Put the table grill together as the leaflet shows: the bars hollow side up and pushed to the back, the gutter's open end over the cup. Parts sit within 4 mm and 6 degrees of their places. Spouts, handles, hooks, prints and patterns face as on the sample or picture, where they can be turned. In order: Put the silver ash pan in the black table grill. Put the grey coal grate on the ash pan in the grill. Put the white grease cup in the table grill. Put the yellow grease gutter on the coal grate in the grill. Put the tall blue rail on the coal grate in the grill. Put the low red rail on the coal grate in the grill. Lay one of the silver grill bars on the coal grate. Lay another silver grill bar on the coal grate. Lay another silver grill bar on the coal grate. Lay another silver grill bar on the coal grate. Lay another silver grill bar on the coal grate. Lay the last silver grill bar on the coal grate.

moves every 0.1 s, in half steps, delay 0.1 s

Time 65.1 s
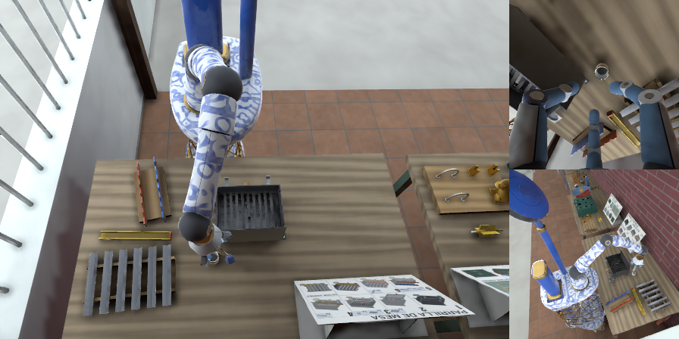C562 R477747314508599510407511464053t500466647i530517646m470517647e485647379

R498574499
R500556500
R502536501
R502520501
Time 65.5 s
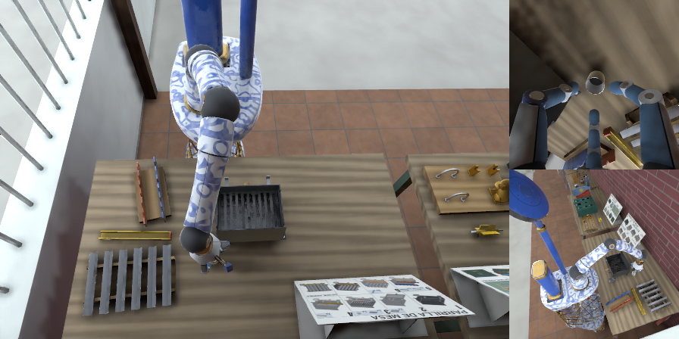C562 R476763313508599510408511463053t500466647i530517646m470517647e485656373

R499510502
R500504500
hold
hold
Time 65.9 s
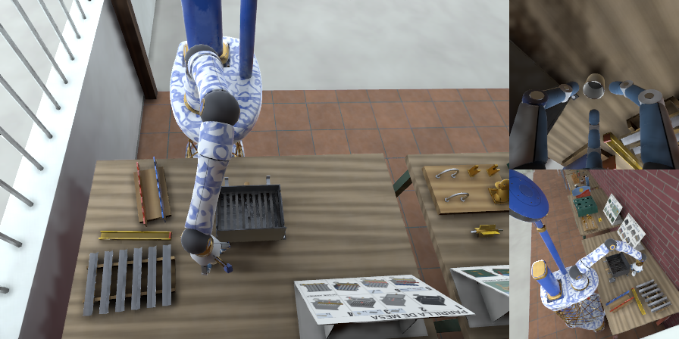C562 R476766313508599509408511463053t500466647i530517646m470517647e485657373

hold
R500508500
R500518500502498501500
R502524501
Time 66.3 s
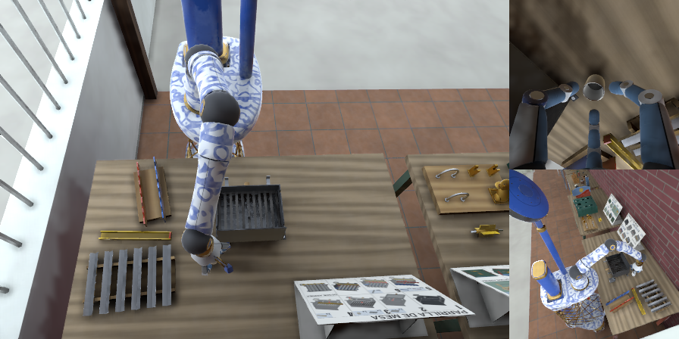C562 R476767313508599509408511463053t500466647i530517646m470517647e485658372

R502528501
R502522501
R502514501
hold
